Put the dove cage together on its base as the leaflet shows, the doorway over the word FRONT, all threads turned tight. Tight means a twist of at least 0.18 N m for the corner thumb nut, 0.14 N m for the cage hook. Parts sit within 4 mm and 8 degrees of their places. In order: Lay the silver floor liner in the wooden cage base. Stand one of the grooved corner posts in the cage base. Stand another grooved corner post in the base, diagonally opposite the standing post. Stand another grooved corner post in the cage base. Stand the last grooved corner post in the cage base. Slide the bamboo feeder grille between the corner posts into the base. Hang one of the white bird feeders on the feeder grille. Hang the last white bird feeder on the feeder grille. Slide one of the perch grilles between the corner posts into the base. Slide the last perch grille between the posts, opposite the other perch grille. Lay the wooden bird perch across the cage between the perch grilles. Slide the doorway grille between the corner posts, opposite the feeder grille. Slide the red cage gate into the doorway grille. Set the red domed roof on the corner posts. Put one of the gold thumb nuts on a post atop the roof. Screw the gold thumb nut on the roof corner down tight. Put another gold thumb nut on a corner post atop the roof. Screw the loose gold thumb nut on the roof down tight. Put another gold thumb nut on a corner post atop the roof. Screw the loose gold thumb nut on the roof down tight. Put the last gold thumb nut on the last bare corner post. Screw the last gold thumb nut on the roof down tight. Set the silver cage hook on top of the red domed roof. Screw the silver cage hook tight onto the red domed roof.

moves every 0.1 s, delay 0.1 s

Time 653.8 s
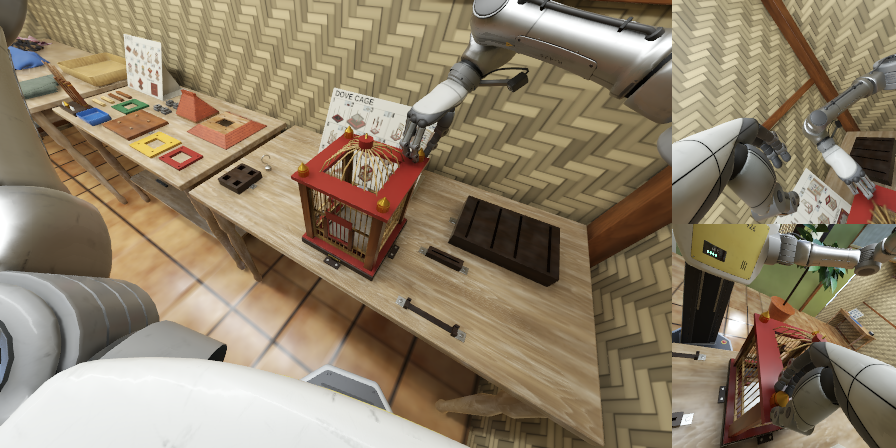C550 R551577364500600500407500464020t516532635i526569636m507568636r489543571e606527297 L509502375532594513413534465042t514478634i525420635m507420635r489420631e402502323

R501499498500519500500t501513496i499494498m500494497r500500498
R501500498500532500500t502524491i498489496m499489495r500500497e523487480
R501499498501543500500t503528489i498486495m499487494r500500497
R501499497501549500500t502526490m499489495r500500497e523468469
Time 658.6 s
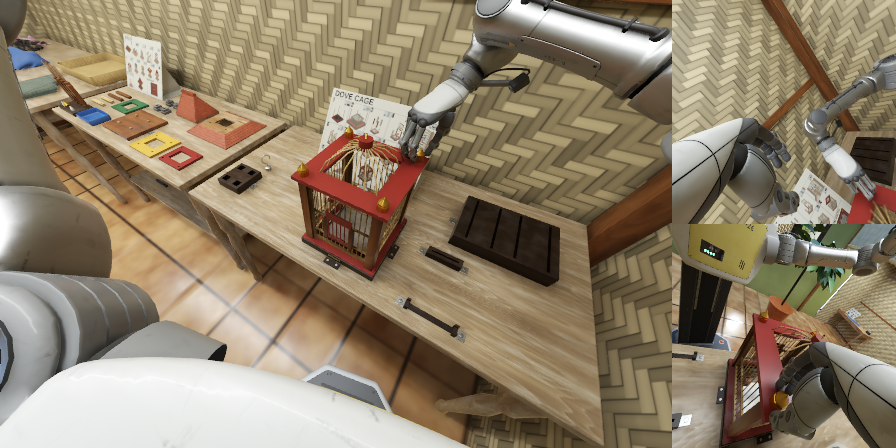C550 R551577364499600500407499463030t515527634i526574636m506573635r489543571e607527296 L509502375532594513413534465042t514478634i525420635m507420635r489420631e402502323

hold
hold
hold
Rt501504500i500495500m500497500
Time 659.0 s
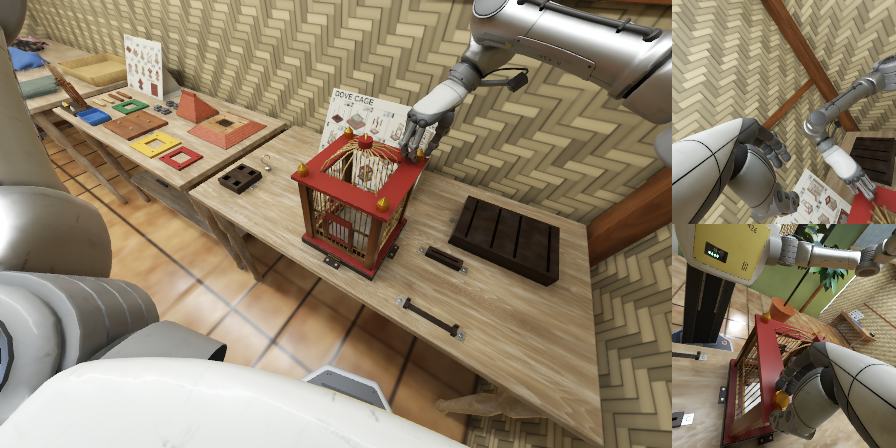C550 R551578364500600500407500462030t515527634i526574636m506573635r489543571e606527297 L509502375532594513413534465042t514478634i525420635m507420635r489420631e401502323

R500499498500502500500t501507500i500492500m500494500
R501499498500504500500t502510500i500494500m500491500
R501499498500506500500t500502500i500494500m500495500
R501499498500511500500t500505498i499495499m500498499
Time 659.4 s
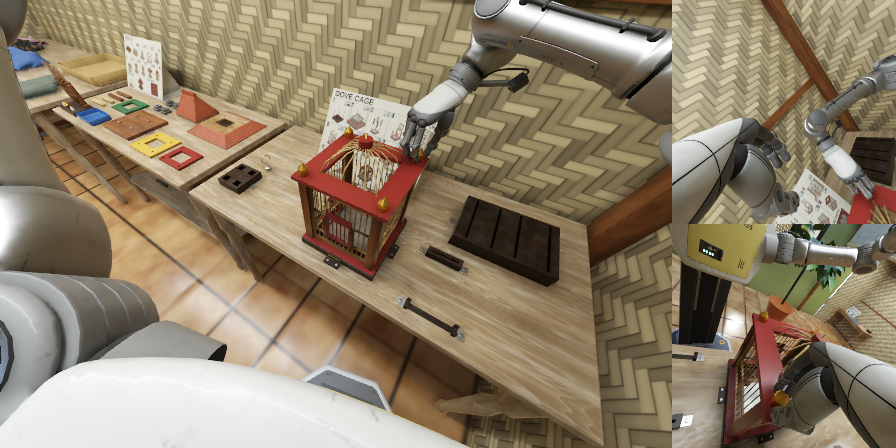C550 R551577364500600500406500466019t515532635i526568636m507568636r489543571e607527297 L509502375532594513413534465042t514478634i525420635m507420635r489420631e402502323

R501500498501519500500t502518494i498490497m500492496r500501497
R502500498501532500500t503529489i498487495m500487494r500500497e524487480
R502499498500543500500t503531488i497485494m499486493r500500497
R501499498501548500500t503531487i497484493m499484493r500500497e521468471
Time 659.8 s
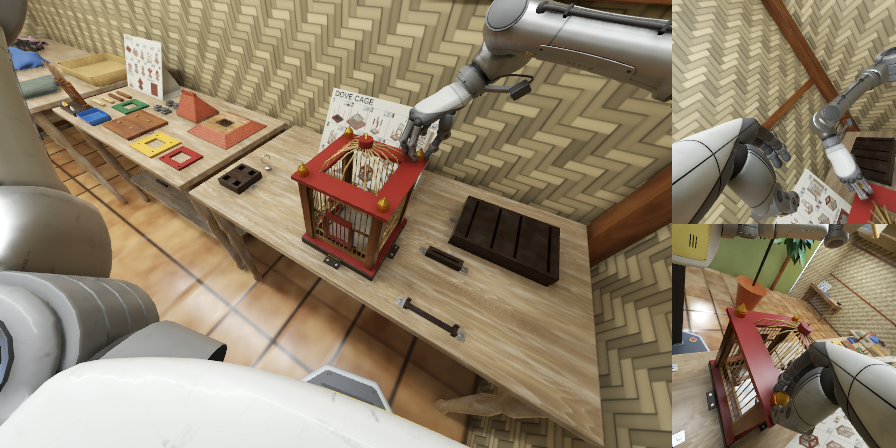C550 R551578364501600500400501503016t516534634i526566636m507568635r489544569e614524291 L509502375532594513413534465042t514478634i525420635m507420635r489420631e402502323

R501499498501548500500t503531488r500500497
R501498498501544501500t503531487r500500497e498453477
R501499498501540501500t503530487r500501497
R500499498501536500500t503530488i497484494r500501497
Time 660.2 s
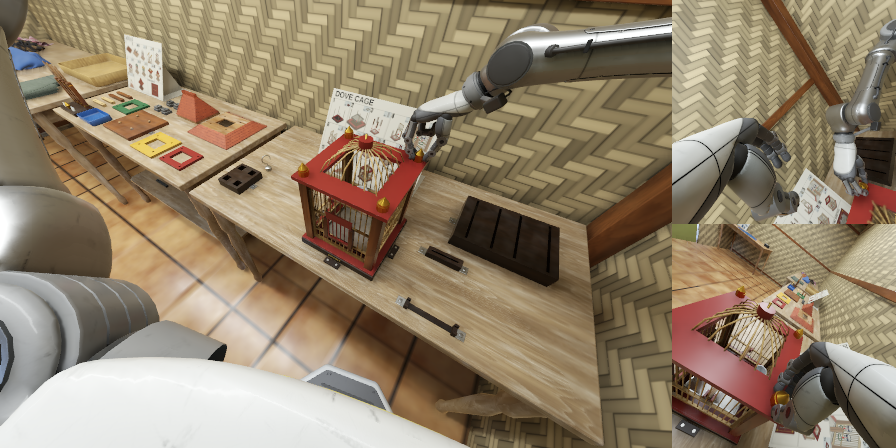C550 R551578364500600499424501565016t516535634i526566635m507568635r489544565e619507279 L509502375532594513413534465042t514478634i525420635m507420635r489420631e402502324

R500498498501533500500t503529488m499485493r500501497
R501499497501532500500t503529488e484481497
R501499497501534500500t503528489i497485495r500501498
R501499498501540500500t502528489
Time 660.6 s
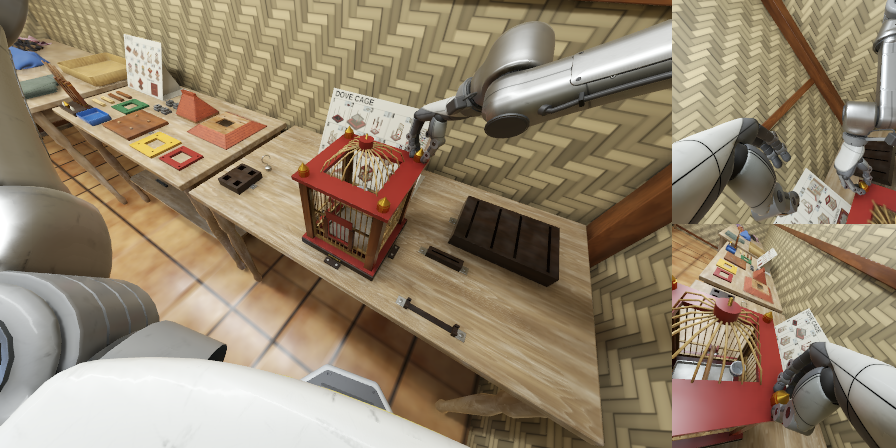C550 R551578364500600499465501594015t516535634i527566635m506567635r489545562e610490275 L509502375532594513413534465042t514478634i525420635m507420635r489420631e402502323

R500498498501546500500t502527489i496484494r500502499
R499498499500548500500t502526490m500487494e466492518
R499499499500548499500t502525490
R500498499500544499500t502525490
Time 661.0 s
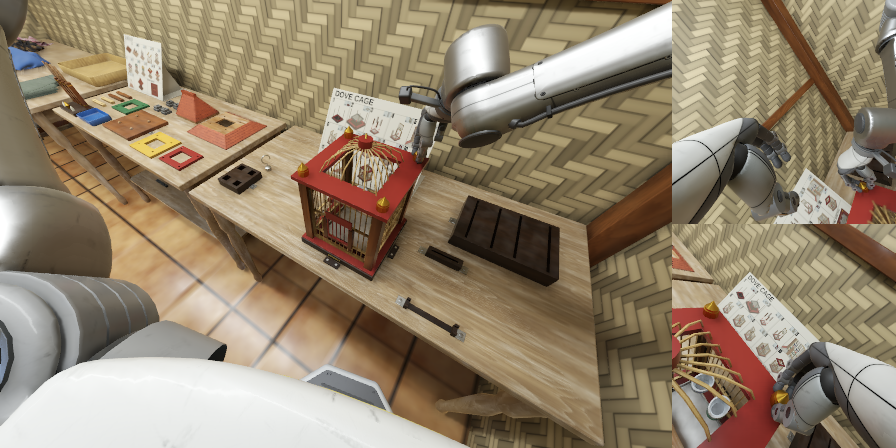C550 R550578364499600500532501595015t516535634i527566636m506567635r489547560e601488279 L509502375531594513413534465042t514478634i525420635m507420635r489420631e402502323

R500498499500536499500t502525490e460495516
R501498498500522499500t502525490i496485494
R501498498500509499500t502526490i496486495
Rt502526490
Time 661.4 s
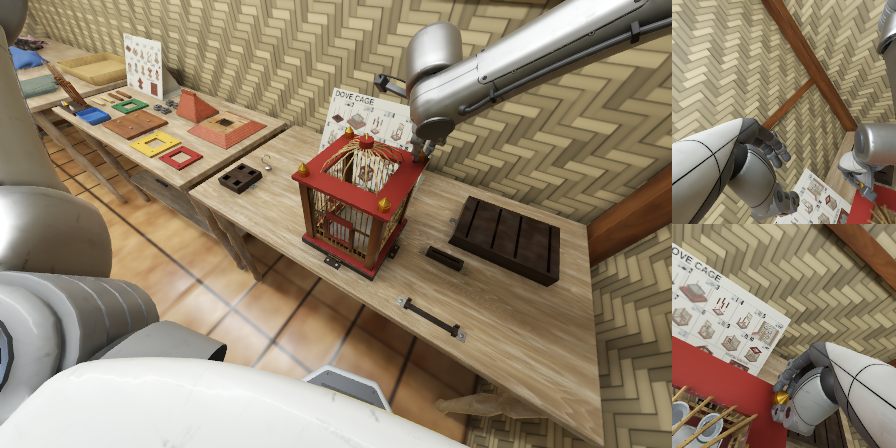C550 R551578364500600500569500572015t516535634i527565635m506567635r489547560e588485285 L509502375532594513413534465042t514478634i525420635m507420635r489420631e402502323

Rt502526490
R501499498500500500500t502526490
Rt502526490
Rt502526490
Rt502526490
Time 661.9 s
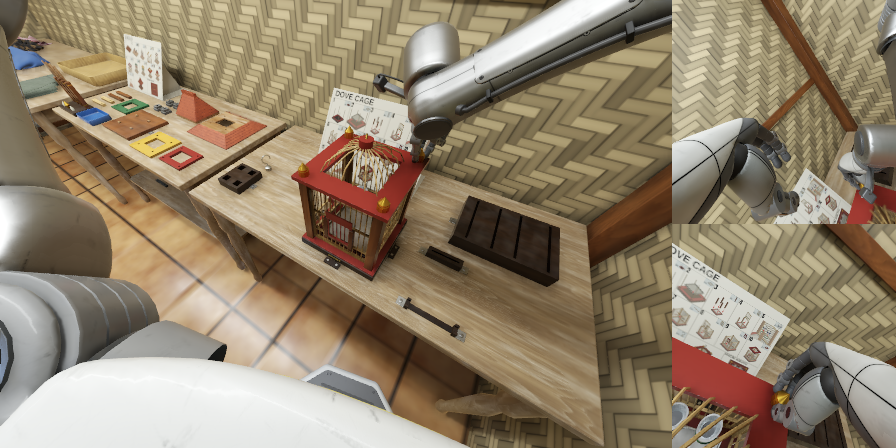C550 R550578364500600500569500572015t516535634i527565636m506567635r489547560e587485285 L509502375532594513413534465042t514478634i525420635m507420635r489420631e402502323

R501499498500500500500t502526490
Rt502526490
Rt502526490
Rt502525490
Rt502525490i496485494
Rt501514495i498492497m500492497
Rt500501500i500499500m500499500
Rt500499500i500501500m500501500
hold
Ri499501500m500501500
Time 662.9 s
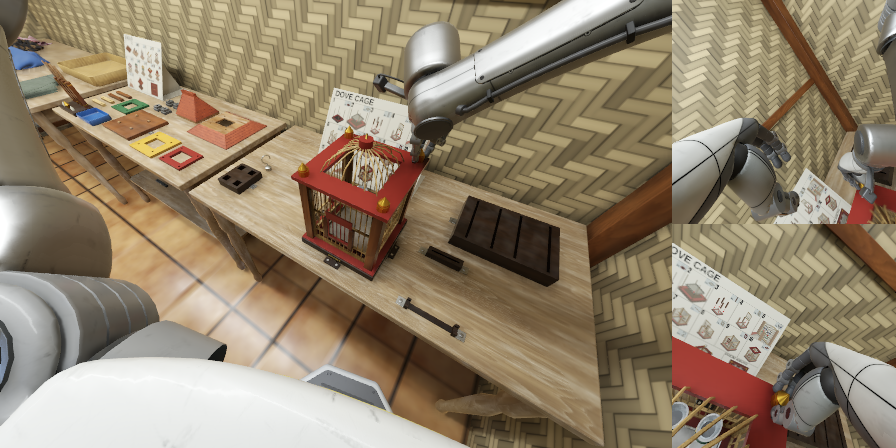C550 R550578364500600500569500573019t516533634i528567636m506569635r489547560e587485285 L509502375532594513413534465042t514478634i525420635m507420635r489420631e402502323

Rt500499500i499501500
Rt499496500i499504500m500504500
Rt499492500i500509499m500509500r500498505
Rt499494500i499509499m501507500r500497507
Ri499505500m501503500r500497507
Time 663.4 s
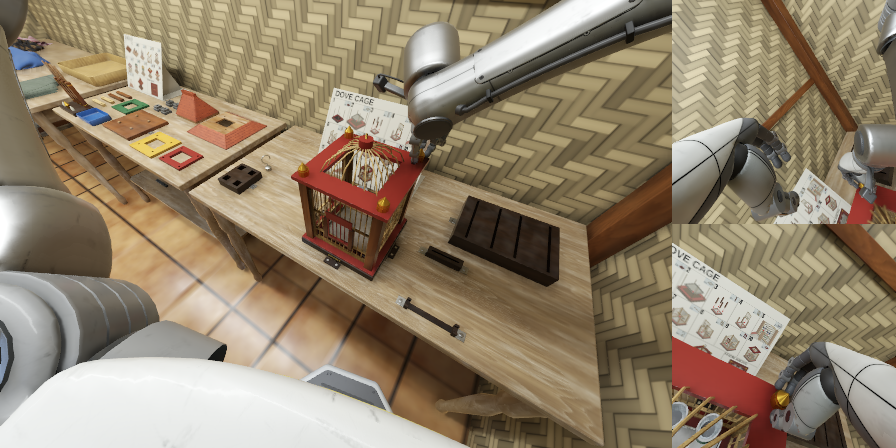C550 R550578364500600500569500572031t515527634i527574635m506576635r489546563e586485285 L509502375532594513413534465042t514478634i525420635m507420635r489420631e402502323

R500499499i499500500m501499500r500499505
Rm500498500r500500504
Rr500500503
Ri500499500
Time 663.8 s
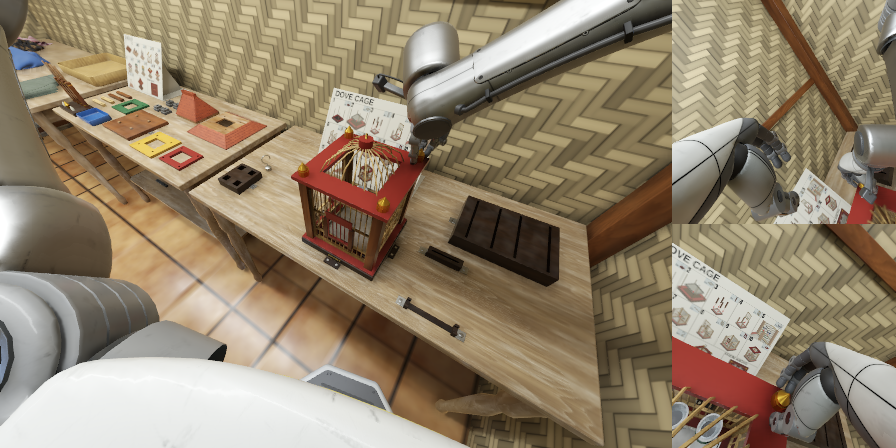C550 R550578364500600500569500572034t514526634i526576635m507576635r489544570e586485285 L509502375532594513413534465042t514478634i525420635m507420635r489420631e402502323

hold
R502499498500501500500
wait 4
Li500499501
R501499498 Lt499507502i500492502m500495501r499505498
Lt497518502i500481502m500485502r499523487
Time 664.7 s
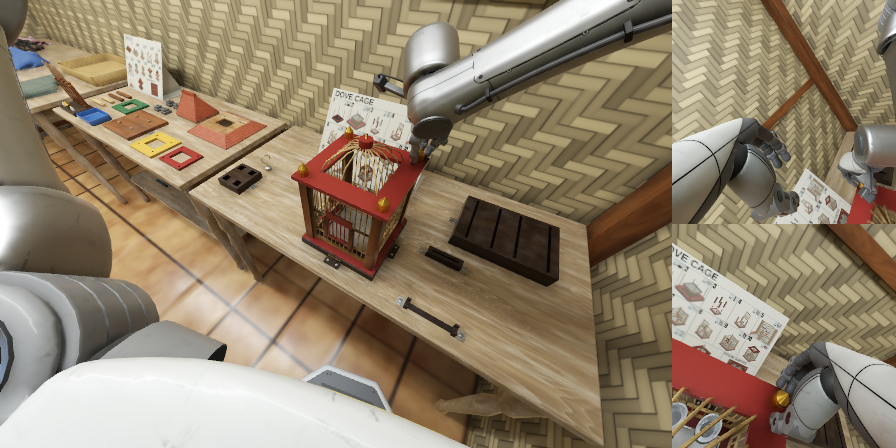C550 R550578364500600500570500572033t514526634i526575635m507575635r489544571e586485285 L509502375532594513413534465042t514478634i525419636m507420635r489420631e402502323

Lt496525500i500477500m500475501r500536464
Lt496523498i500480498m500474499r501528454
Lt498515497i500487497m500482498r501512458
Lr501500478
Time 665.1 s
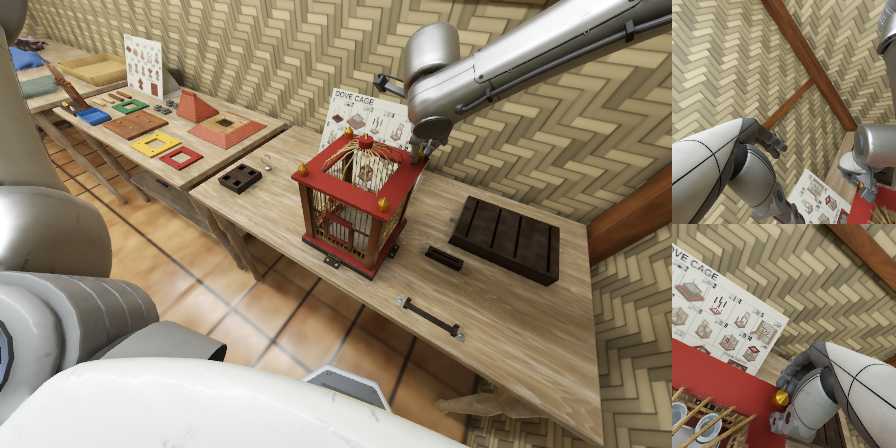C550 R550578364500600500570500572033t514526634i526575635m507575635r489544571e586485285 L509502375532594513413534465092t510504635i525394637m507396637r488456595e402502323

Lr500500491
Lr500500497
R501494499 L498503500500498500500t500498501i500505501m500503500r500500498
R501485499 L493511505499495500500t501494501i500509501m500507500
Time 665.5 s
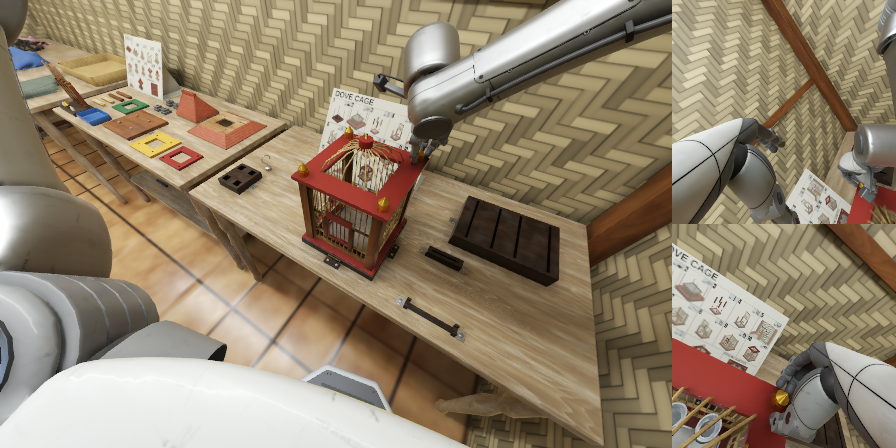C550 R550578364500600500570500572033t514526634i526575635m507575635r489544571e586485285 L509502375532594513413534465104t509510633i525388635m507387635r489457573e402502323

R500475498 L486520511498492501500t501491501i500511501m500510500
R499467498501498500500 L479528516497488501500t502490500i500511500m500510500
R498469497502492500500 L475535519497485501500i500510500m500510500
R498480496504484500500e515493486 L473538522497484502500i500510500m500510500
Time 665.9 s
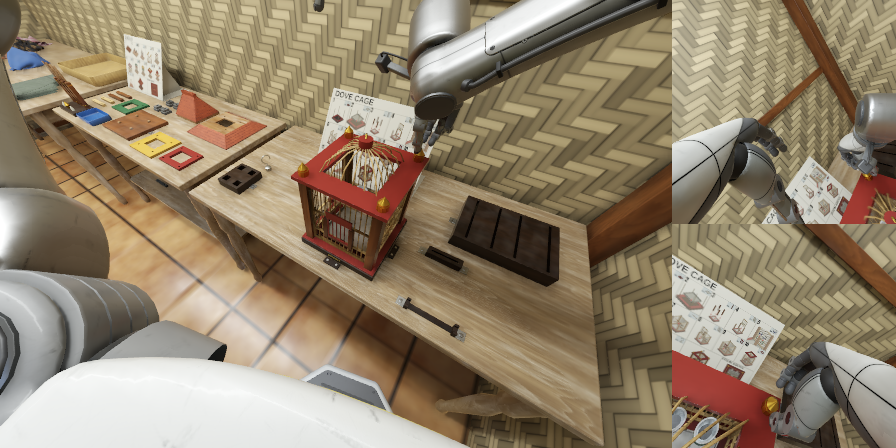C550 R550568364500600501569499573033t514526634i526575635m507575635r489544571e587481281 L503510380529595514418532453086t510501635i525401636m507397635r489456571e397505322

R498491495506478499500 L474539523497483502500t500498499i500510500m500511500
R497498494508474499500 L475538522497483502500t501495500i500509500m500511500
R497501494508472500500 L474539522496484502500t501491500i500503500m500505500e491510497
R497502494508472500500 L473538522496484502500t502490500i500503500m500505500e492510498
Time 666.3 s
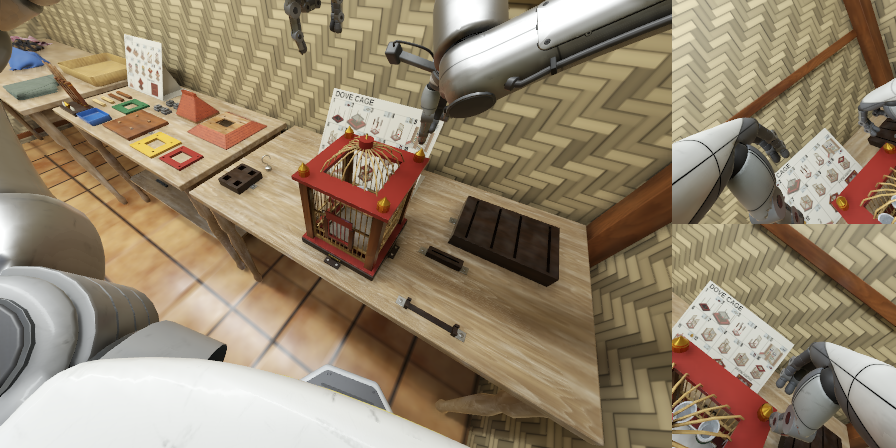C550 R549563363501600509544491590033t514526634i526575635m507575635r489544571e597480275 L491528391523596515432527432067t511496634i525414636m507411635r489456571e390511319

R496501493508472500500 L473538523497483502500t502489500e494511500
R496501493508472500500 L473539523497483502500t500494500i500505499m500505499r500500499
R497502494507472501500 L472538523497484502500t500501500i500501500m500501500r500501500
R497502494507472501500 L473538523497484502500t500499500i500499500r500500501
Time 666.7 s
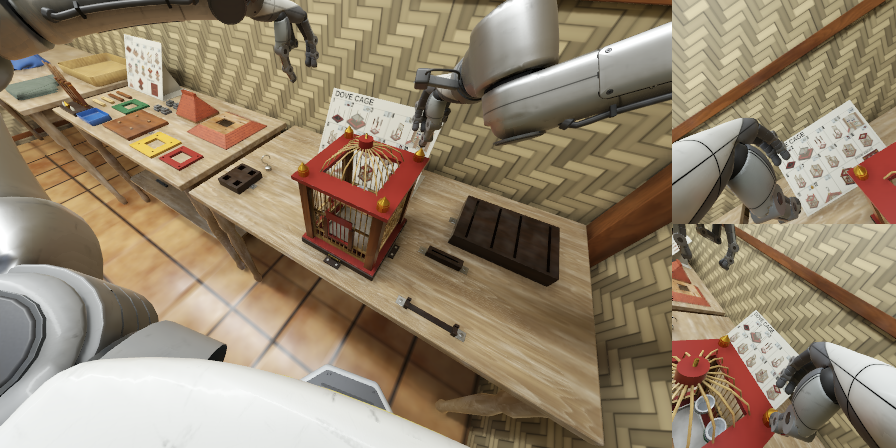C550 R546563361496598520503480598033t514526634i526575635m507575635r489544571e611487270 L479545401517597514450521416050t513484634i525417636m507416635r489456571e387515319

R497502494508472500500e527523492 L473539523497483502500t500498500r500500501
R498502495507474500500 L473539522497483502500
R498502495506478501500 L472539523497483502500
R498500496505483501500 L473539523497483501500r500500499
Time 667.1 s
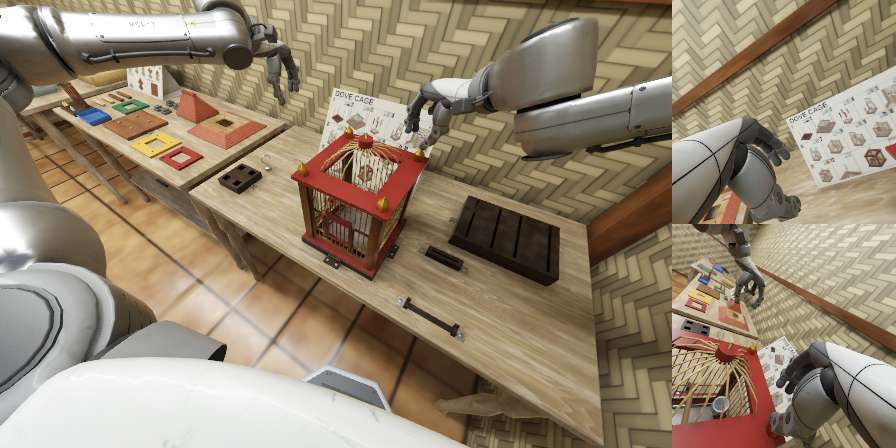C550 R544564360488595527465470589033t514526634i526575635m507575635r489544571e622495266 L466563412512599512472515405050t513483634i525416636m507416635r489457572e386521321

R500500497503489501500 L474538523497484501500e509513512
R500500498 L473538523497484502500
L473538523497483502500
L473538523497483502500
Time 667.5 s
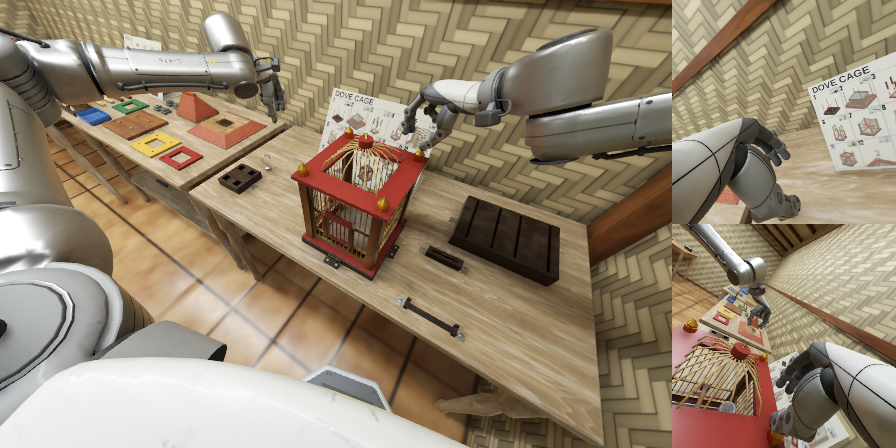C550 R544564359482594529450466580033t514526634i526575635m507575635r489544571e626499265 L453580422507599509496509401050t513482634i525416636m507416635r489457571e388527325

L473538524497483502500
L473539524497483502500
L474538523497484502500e522521518
L473538523497484502500e526521519
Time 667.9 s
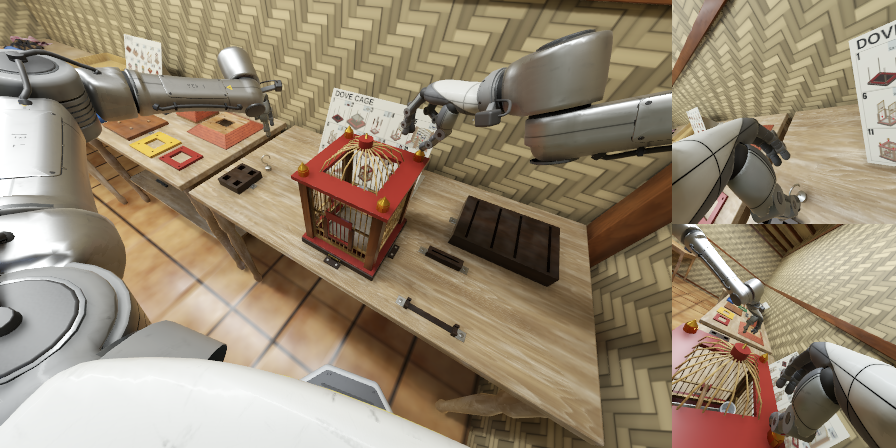C550 R544564359482594529450466580033t514526634i526575635m507575635r489544571e627499265 L441598433503600504521503402050t513482634i525416636m507416635r489457571e394536331

L476538521498485502500
L482539517499488502500
L488536510499492502500
L495528504500496501500
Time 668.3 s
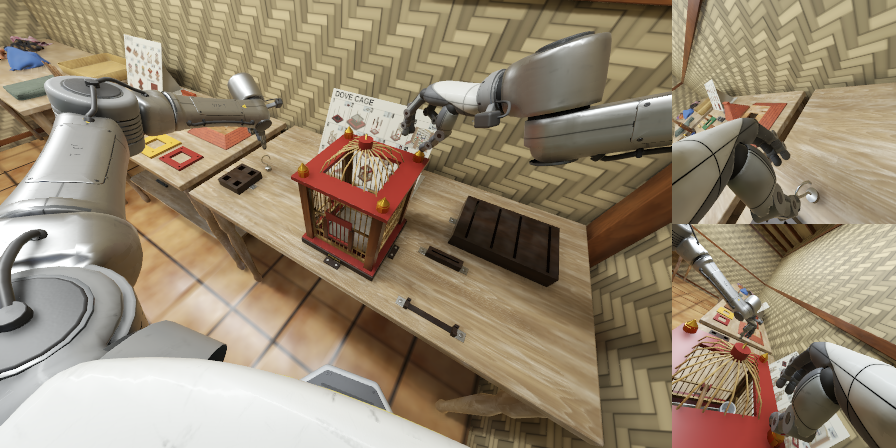C550 R544564359482594529450466580033t514526634i526575635m507575635r489544571e627500265 L430616442501600500541499409050t513482634i525416636m507416635r489457571e404546337

L500518500
L502507498
hold
hold
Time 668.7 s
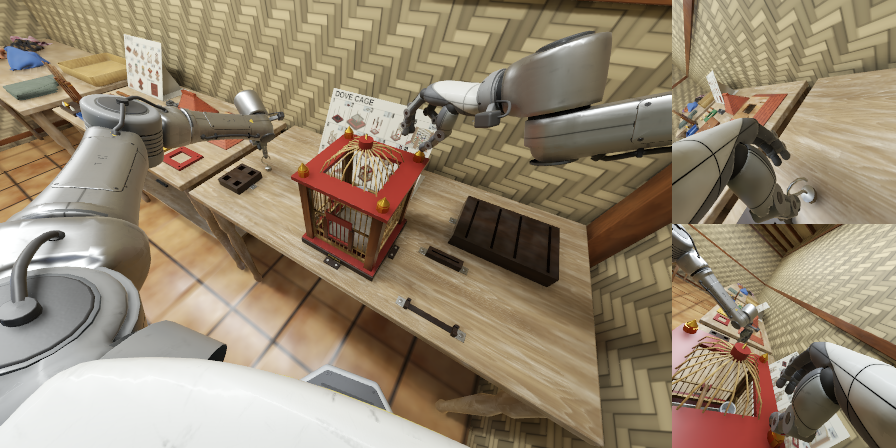C550 R544564359482594529450466580033t514526634i526575635m507575635r489544571e627500265 L428625443500600499545499411050t513482634i525416636m507416635r489457571e407551339

hold
hold
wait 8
L501506495
L501516492
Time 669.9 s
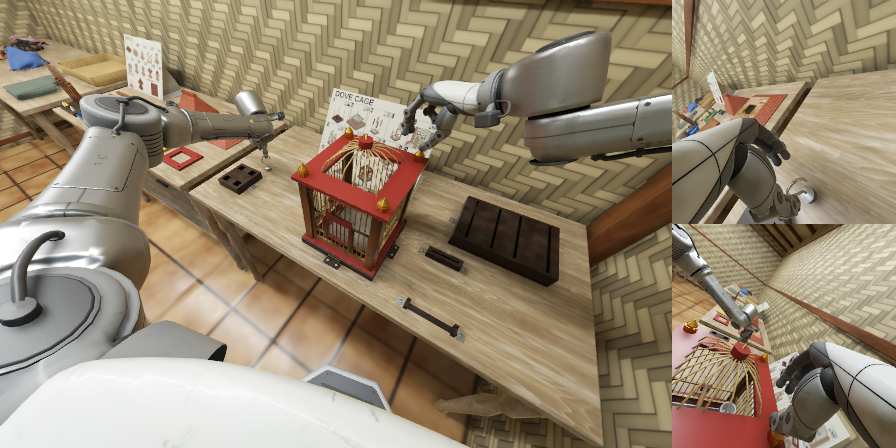C550 R544564359482594529450466580033t514526634i526575635m507575635r489544571e627500265 L429625443500600500545500410050t513482634i525416636m507416635r489457571e407551339

L500523493e504511501
L500525496501500500500
L501525497
L501524498
